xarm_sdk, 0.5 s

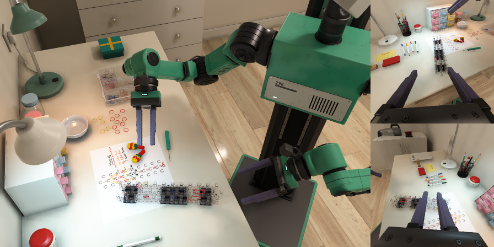R 411 -356 197, 74 39 -55, 43 -90 -7, 23. L 382 -70 130, 37 -74 -55, -89 -45 0, 80. Camera 898 -3 931, -60 -29 -74, -44 90 1
right.set_servo_cartesian([410.9, -355.7, 196.7, -173.1, -56.1, 19.8])
right.set_gripper_position(244)
left.set_servo_cartesian([381.6, -70.4, 130.4, 179.7, -56.4, -63.0])
left.set_gripper_position(850)

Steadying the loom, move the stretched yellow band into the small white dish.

right.set_servo_cartesian([412.9, -356.5, 90.3, -179.6, -57.1, 24.8])
left.set_servo_cartesian([376.9, -129.3, 81.9, 179.8, -55.1, -64.6])
